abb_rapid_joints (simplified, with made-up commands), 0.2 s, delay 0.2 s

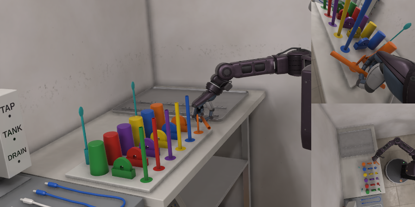R joints 88 34 -91 85 97 -51 -1, 560 -27 41, -10 8 -99, 61 79 0, 3, tips 15 26 90, 16 45 92, 5 37 55, -8 35 48, -18 35 44. Torso joints 526. Base. Camera -415 994 555, 74 -61 -29, -66 -75 -9
MoveAbsJ [88.1,33.9,-91.2,85.4,96.7,-50.7,-1.3], v10, fine, tool0;
g_MoveTo 2.8;
Set_thumb [14.7,25.9,90.2];
Set_index [16.2,45.5,91.5];
Set_middle [5.1,37.1,54.8];
Set_ring [-8.2,35.0,48.3];
Set_little [-18.3,34.8,43.5];
Set_torso [526.4];
Set_base [0.0,0.0,0.0];

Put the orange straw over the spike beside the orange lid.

MoveAbsJ [85.4,35.2,-83.9,80.5,109.4,-53.1,-2.6], v150, fine, tool0;
g_MoveTo 0.0;
Set_thumb [14.5,27.4,89.1];
Set_index [16.8,40.6,89.1];
Set_middle [5.1,36.6,55.1];
Set_ring [-8.2,35.1,48.0];
Set_little [-17.8,34.0,44.1];
Set_base [0.1,0.0,0.0];
